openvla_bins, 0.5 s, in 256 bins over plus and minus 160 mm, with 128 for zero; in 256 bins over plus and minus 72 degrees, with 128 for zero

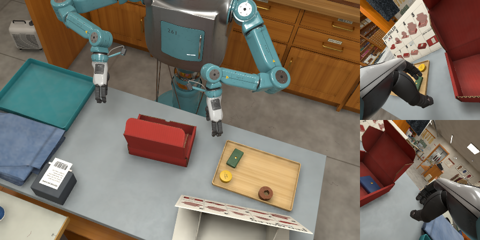R -299 -94 1437, -5 73 68, -5 68 -73, 30, tips 15 24 125, 21 70 125, 4 70 126. L 127 23 1456, -3 58 82, -29 -79 54, 63, tips 15 -8 125, 21 -86 126, 4 -86 125. Base. Camera 1337, 3 -57 -82

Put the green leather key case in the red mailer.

128 128 128 128 128 128 82 128 128 128 128 128 128 128 128 128 204 188 113 130 95 81 167 128 128 128 128 128 128 128 128 128 128 128 128
